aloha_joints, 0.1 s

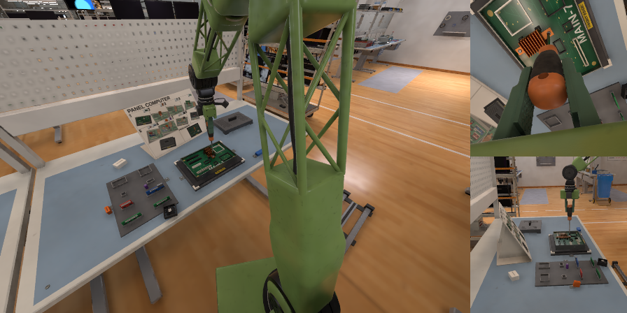R joints -18 18 111 0 51 -86, 671 195 214, 0 0 -100, -97 -24 0, 31. Torso joints 550. Base. Camera 23 181 618, 74 -12 -66, -16 -99 0
[-0.309, 0.314, 1.945, -0.003, 0.884, -1.504, 0.30, 0.550, 0.000, 0.000, 0.000]

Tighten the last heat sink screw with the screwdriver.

[-0.310, 0.314, 1.946, -0.004, 0.882, -1.839, 0.21, 0.550, 0.000, 0.000, 0.000]
